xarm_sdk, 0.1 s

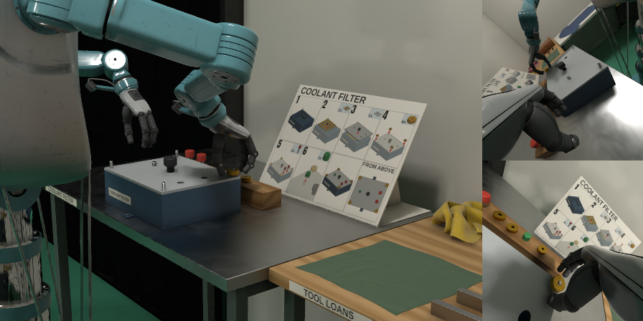R 494 -117 108, 0 -1 -100, 99 -11 0, 44, tips 15 17 124, 24 77 125, 6 76 125. L 439 228 123, 0 0 -100, -16 99 0, 50, tips 15 -14 124, 22 -79 125, 4 -79 125. Base. Camera -445 -1349 511, 60 76 -24, 79 -62 0
right.set_servo_cartesian([493.8, -117.4, 107.6, 179.8, 0.4, 83.6])
right.set_gripper_position(392)
right.move_thumb(14.8, 17.2, 123.9)
right.move_index(24.2, 76.8, 125.1)
right.move_middle(6.4, 76.2, 125.1)
left.set_servo_cartesian([438.7, 228.1, 122.8, -180.0, -0.1, -170.6])
left.set_gripper_position(440)
left.move_thumb(14.7, -14.3, 124.3)
left.move_index(21.5, -79.1, 125.3)
left.move_middle(4.1, -78.9, 125.2)
base.move(0.0, 0.0, 0.0)

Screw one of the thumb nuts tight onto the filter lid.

right.set_servo_cartesian([493.5, -117.1, 107.5, 180.2, 0.1, 99.1])
right.set_gripper_position(395)
right.move_thumb(14.7, 17.2, 123.9)
right.move_index(24.2, 76.6, 125.0)
right.move_middle(6.7, 76.4, 125.2)
left.set_servo_cartesian([438.9, 228.2, 122.9, -180.0, -0.1, -170.6])
left.set_gripper_position(445)
left.move_thumb(14.8, -14.5, 124.3)
left.move_index(21.6, -79.0, 125.3)
left.move_middle(3.9, -79.4, 125.5)
